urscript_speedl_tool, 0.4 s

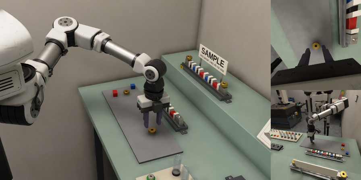R 72 694 904, 0 100 0, 93 0 36, 40. Base. Camera 751, 1 52 85, 100 -1 0

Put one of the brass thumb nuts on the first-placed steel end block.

speedl(in_tool([0.000, 0.001, 0.069, 0.00, 0.00, 0.00]), a=5)
rq_move(163)
set_base([0.000, 0.000, 0.000])
